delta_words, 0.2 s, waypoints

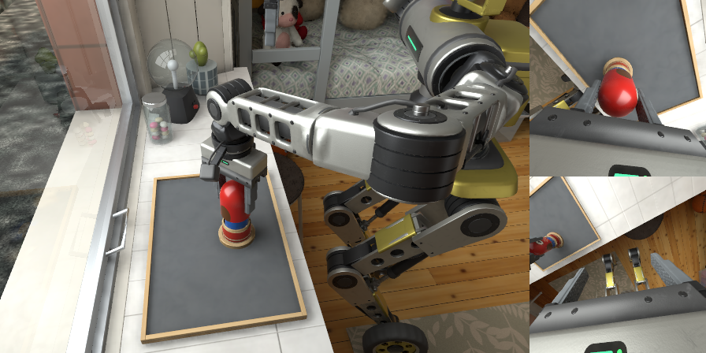R 23 282 792, 0 100 0, 8 0 100, 110. L -43 496 492, 0 100 0, -82 0 57, 58. Base. Camera 612, 2 66 75, 100 -3 0

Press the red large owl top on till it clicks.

R right 0 L down 24 tipaway 0 close 14 B500500500
